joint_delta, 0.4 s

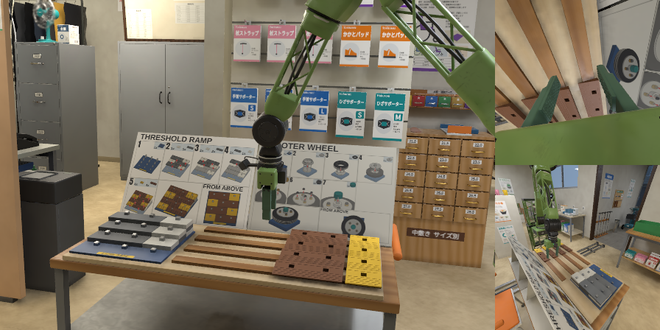R joints 15 39 116 -19 24 2, 745 -213 94, 1 -14 -99, 1 -99 14, 66. Torso joints 586. Base. Camera 491 1097 478, 23 -95 -19, -97 -24 3

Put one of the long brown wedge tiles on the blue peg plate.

R526469613316433659500
